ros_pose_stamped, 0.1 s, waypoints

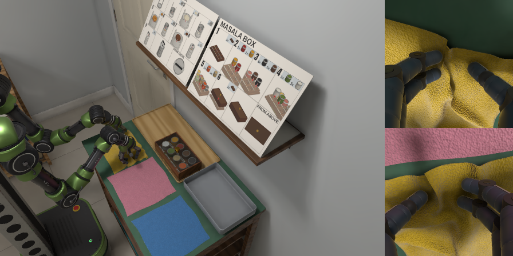R 514 -127 17, -2 0 -100, -100 7 2, 37, tips 0 -34 145, 12 23 147, -12 16 146. L 517 50 18, -2 0 -100, 100 4 -2, 30, tips 0 31 146, 12 -16 147, -12 -16 147. Base. Camera 228 -1177 1343, 38 58 -72, 84 -55 0
right_pose: {position: {x: 0.5139, y: -0.1270, z: 0.0174}, orientation: {x: 0.681, y: -0.732, z: -0.006, w: 0.008}}
right_gripper: {position: 0.0367}
right_thumb: {thumb_x: 0.0000, thumb_y: -0.0342, thumb_z: 0.1452}
right_index: {index_x: 0.0115, index_y: 0.0228, index_z: 0.1467}
right_middle: {middle_x: -0.0115, middle_y: 0.0164, middle_z: 0.1464}
left_pose: {position: {x: 0.5168, y: 0.0503, z: 0.0179}, orientation: {x: -0.691, y: -0.722, z: 0.005, w: 0.006}}
left_gripper: {position: 0.0303}
left_thumb: {thumb_x: 0.0000, thumb_y: 0.0313, thumb_z: 0.1462}
left_index: {index_x: 0.0115, index_y: -0.0161, index_z: 0.1470}
left_middle: {middle_x: -0.0115, middle_y: -0.0160, middle_z: 0.1468}
base: {forward: 0.0000, left: 0.0000, turn_left: 0.000}

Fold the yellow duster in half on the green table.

right_pose: {position: {x: 0.5131, y: -0.1273, z: 0.0148}, orientation: {x: 0.678, y: -0.735, z: -0.013, w: 0.010}}
right_gripper: {position: 0.0349}
right_thumb: {thumb_x: 0.0000, thumb_y: -0.0341, thumb_z: 0.1453}
right_index: {index_x: 0.0115, index_y: 0.0226, index_z: 0.1463}
right_middle: {middle_x: -0.0115, middle_y: 0.0099, middle_z: 0.1464}
left_pose: {position: {x: 0.5147, y: 0.0496, z: 0.0152}, orientation: {x: -0.687, y: -0.726, z: 0.012, w: 0.012}}
left_gripper: {position: 0.0172}
left_thumb: {thumb_x: 0.0000, thumb_y: 0.0247, thumb_z: 0.1452}
left_index: {index_x: 0.0115, index_y: -0.0090, index_z: 0.1471}
left_middle: {middle_x: -0.0115, middle_y: -0.0087, middle_z: 0.1469}
base: {forward: 0.0001, left: 0.0009, turn_left: 0.000}
